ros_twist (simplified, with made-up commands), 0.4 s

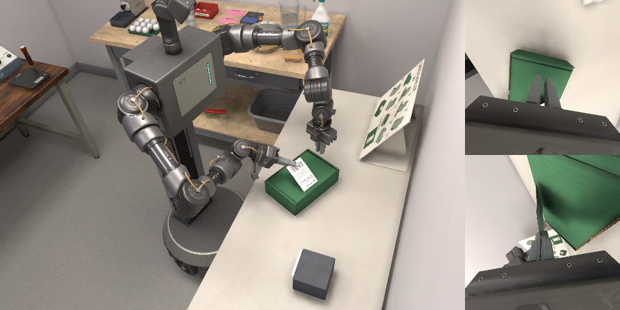R 538 39 140, 78 49 -38, -49 11 -86, 0. L 592 160 143, 2 -1 -100, 98 -21 2, 9. Base. Camera 1085 -848 1292, -48 50 -72, 79 61 -11

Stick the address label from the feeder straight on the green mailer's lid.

right_twist: {linear: {x: -0.041, y: 0.009, z: -0.085}, angular: {x: 0.00, y: 0.00, z: 0.00}}
right_gripper: {position: 0.000}
left_twist: {linear: {x: 0.000, y: 0.000, z: 0.000}, angular: {x: 0.00, y: 0.00, z: 0.00}}
left_gripper: {position: 0.010}
cmd_vel: {linear: {x: 0.000, y: 0.000}, angular: {z: 0.000}}
